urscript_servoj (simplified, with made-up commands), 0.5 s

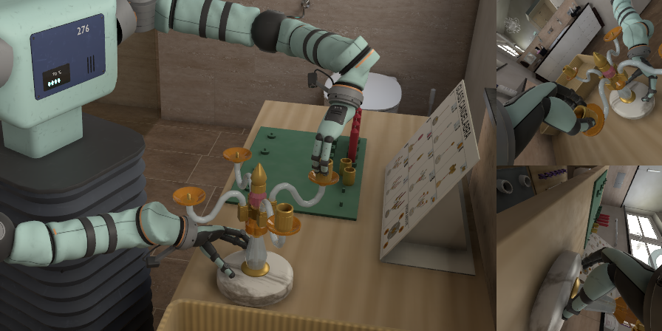R joints 39 29 -68 94 3 -27 -4, 468 35 36, 80 14 -59, -12 99 8, 80, tips 2 -6 103, 13 88 104, 3 85 105. L joints 74 45 -54 65 130 -84 -25, 585 139 245, -2 -3 -100, -21 98 -2, 23, tips 18 -22 104, 20 -56 105, 4 -57 105. Torso joints 291. Base. Camera 1036 -834 818, -47 74 -48, 84 55 2
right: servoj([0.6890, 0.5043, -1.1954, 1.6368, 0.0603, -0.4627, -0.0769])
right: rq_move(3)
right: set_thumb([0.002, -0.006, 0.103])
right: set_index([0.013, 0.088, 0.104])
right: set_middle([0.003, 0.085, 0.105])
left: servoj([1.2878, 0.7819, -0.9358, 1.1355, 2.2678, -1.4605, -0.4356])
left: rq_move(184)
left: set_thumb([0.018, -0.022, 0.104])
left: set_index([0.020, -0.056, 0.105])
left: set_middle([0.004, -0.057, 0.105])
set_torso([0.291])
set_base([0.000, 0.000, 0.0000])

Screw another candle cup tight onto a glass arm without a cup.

right: servoj([0.6909, 0.4999, -1.2013, 1.6175, 0.0623, -0.4545, -0.0776])
right: rq_move(7)
right: set_thumb([0.013, -0.006, 0.105])
right: set_index([0.018, 0.085, 0.105])
right: set_middle([0.003, 0.084, 0.105])
left: servoj([1.2909, 0.7769, -0.9354, 1.1237, 2.2737, -1.4688, -0.4424])
left: rq_move(123)
left: set_thumb([0.014, -0.011, 0.104])
left: set_index([0.020, -0.066, 0.105])
left: set_middle([0.004, -0.068, 0.106])
set_base([0.000, 0.000, -0.0003])
